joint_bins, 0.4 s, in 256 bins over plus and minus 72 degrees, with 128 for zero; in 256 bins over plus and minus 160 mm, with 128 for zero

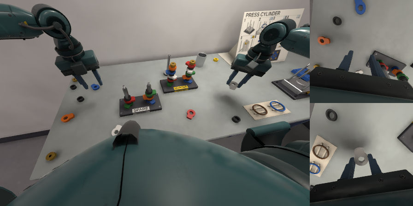R joints 112 85 -110 105 92 -91 60, 385 -453 92, 0 0 -100, 64 77 1, 36. L joints 118 38 -116 101 -70 78 68, 464 173 131, 1 0 -100, 21 -98 1, 46. Torso joints 357. Base. Head -11 53. Camera 101 -14 426, 59 -12 -80, -20 -98 0

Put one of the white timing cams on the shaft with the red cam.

138 107 123 145 138 130 138 0 117 142 120 114 119 121 112 107 128 128 128 128 128 128
